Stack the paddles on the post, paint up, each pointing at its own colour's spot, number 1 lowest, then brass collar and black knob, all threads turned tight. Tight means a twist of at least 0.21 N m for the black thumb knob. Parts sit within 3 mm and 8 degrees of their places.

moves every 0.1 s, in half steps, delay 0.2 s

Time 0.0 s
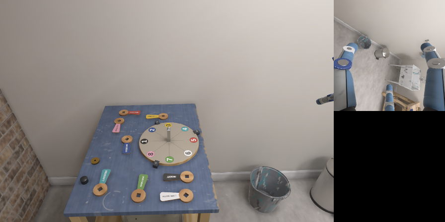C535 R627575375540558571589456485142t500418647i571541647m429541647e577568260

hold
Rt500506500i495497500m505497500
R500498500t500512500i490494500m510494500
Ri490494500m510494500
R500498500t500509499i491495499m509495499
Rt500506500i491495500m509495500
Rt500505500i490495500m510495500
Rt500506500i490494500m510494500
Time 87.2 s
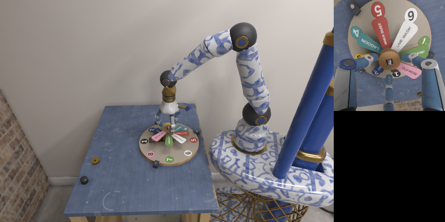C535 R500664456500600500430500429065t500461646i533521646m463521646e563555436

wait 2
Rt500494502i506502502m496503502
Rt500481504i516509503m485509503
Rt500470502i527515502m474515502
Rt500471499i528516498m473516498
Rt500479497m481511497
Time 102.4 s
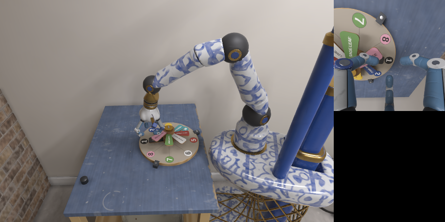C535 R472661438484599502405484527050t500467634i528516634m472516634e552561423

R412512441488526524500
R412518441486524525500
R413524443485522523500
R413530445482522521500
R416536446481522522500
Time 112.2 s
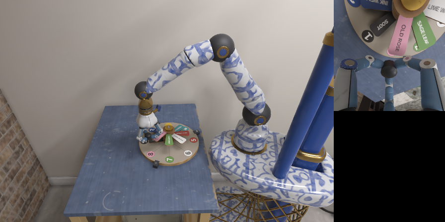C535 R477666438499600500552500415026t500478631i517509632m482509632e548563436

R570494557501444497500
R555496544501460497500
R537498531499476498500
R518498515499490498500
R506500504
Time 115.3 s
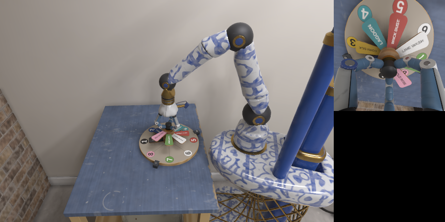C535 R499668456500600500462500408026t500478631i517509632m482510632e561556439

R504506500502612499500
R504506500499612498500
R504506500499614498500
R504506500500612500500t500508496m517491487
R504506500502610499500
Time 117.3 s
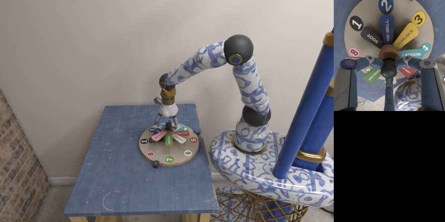C535 R499668456499600500599501516026t500478631i518509632m483510631e555560419

hold
hold
R500500500500500500500
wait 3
R502502499500496500500t500508497i485494492m514492490
R502504499499488498500t500503499i493497497m506497496
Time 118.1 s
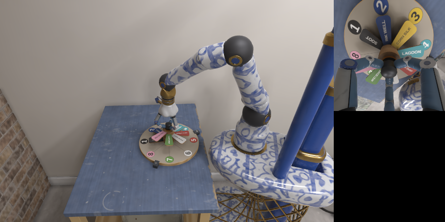C535 R499668456500600501599500511026t500478631i518509632m482510631e555561417

R502504499497474499500t500499500i500500501m500501500
R500502500497454499500i501500500m499501500
R500500500500424500500t500498500i502501500m499502500
R499500498500398500500t500498500i502501500m498502500
R497496499498386501500t500497500i503501500
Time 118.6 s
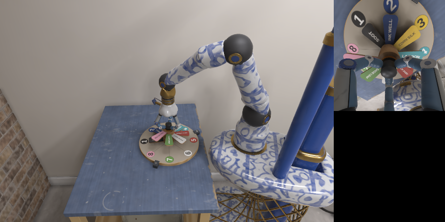C535 R499668456500600500592500538029t500476631i519510632m481510632e555560420

R497496499498386501500t500499500i502500499
R499498498500388500500
R500498500500386500500i502501500m498501501
R498500501498386501500t500500501
R498500501498386501500
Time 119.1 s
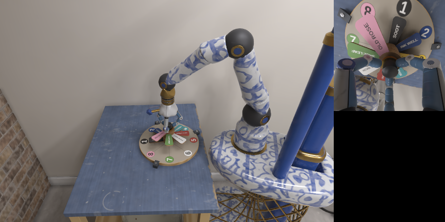C535 R499668455500600500511500599034t500474631i522511632m479512632e558558427

R500498500500388500500i500501500
R502498499500388500500
R500500500499388498500
R500500500499386498500
R500500500498388501500
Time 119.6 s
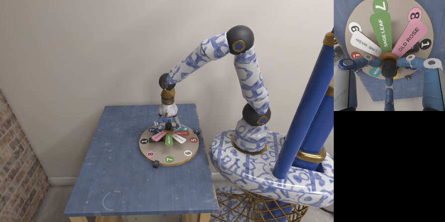C535 R499668456500600500417499555036t500474632i523513632m478513632e560557432

R500500500498388501500t500499500e501500508
R500500500500388500500
R500500500500386500500
R501500502500386500500
R500500500500386500500
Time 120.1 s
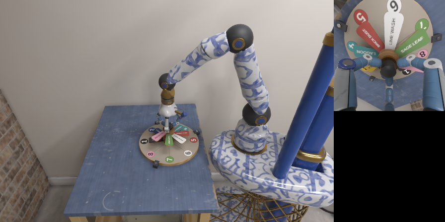C535 R499668456500600500412500452036t500473632i523513632m478513633e560556436

R500500500500386500500
R500498500500388500500
R500498500500388500500
R500500500500388500500
R500500500500386500500
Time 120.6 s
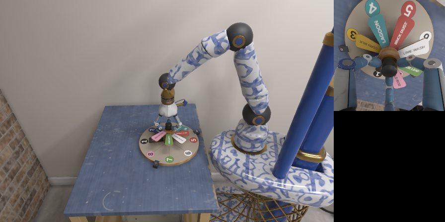C535 R499668456500600500502500400036t500473632i522513632m478513633e561556440

R500500500498396501500
R500500500498436501500
R500500500500478500500
hold
hold
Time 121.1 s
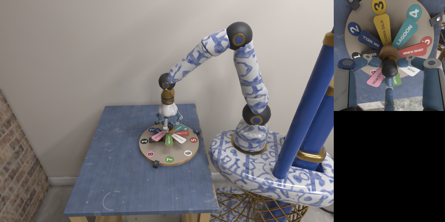C535 R499668456500600500575500434036t500473632i523513632m478513633e562556443

R500500500500512500500t500503500i498499500m502499500
R500500500500528500500t500509500i493496500m507496500
R500500500500564500500t500512500i490495500m510494500
R500500500500598500500t500499500i499500499m501500499
R500500500500614500500t500501497i494497495m505497495e495500481
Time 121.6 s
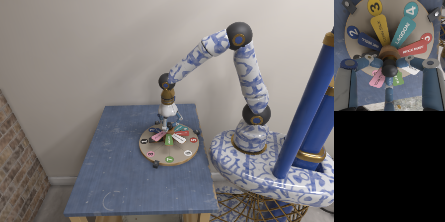C535 R499668456500600500563500422029t500478632i520511633m481511633e562556442

R502500499500616500500t500507493i488493490m511494490
R500500500502618499500t500511493i485492489m514491489
R500498500501618497500t500510494i487493491m512492491
R500496500500616500500t500513494i485492491m514491491
R502496499500616500500
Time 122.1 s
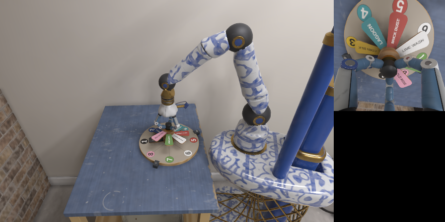C535 R499668456500600500461500408026t500478631i518510631m483510631e561556438

R502498499500618500500
R502498499500614500500t500512493i486491490m515490490
R501498497502614499500
R501498497502616499500
R501498497500618500500
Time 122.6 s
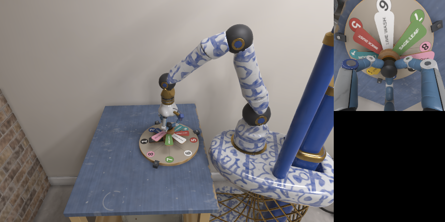C535 R499668456500600500400500494025t500479632i517511632m482510632e560556435

R501498497500616500500
R501500497500618500500e493504477
R501500497500616500500
R501498497502616499500
R499500498501616497500
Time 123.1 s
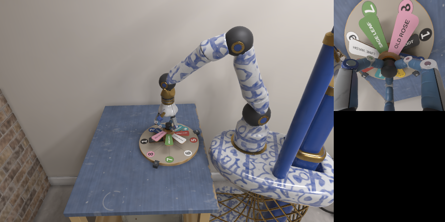C535 R499668456499600500451500587025t500479632i517511632m482510632e559557431

R499500498500616500500t500512492i486489489
R499500498500616500500
R499500498500618500500
R499500498502616499500
R499500498502618499500
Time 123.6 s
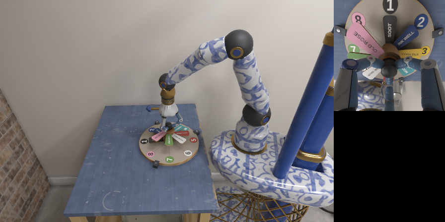C535 R499668456500600500556500583025t500479632i518511632m482511632e557558425

R499500498500608500500e489512464
R497500499500566500500
hold
hold
R498500501500500500500
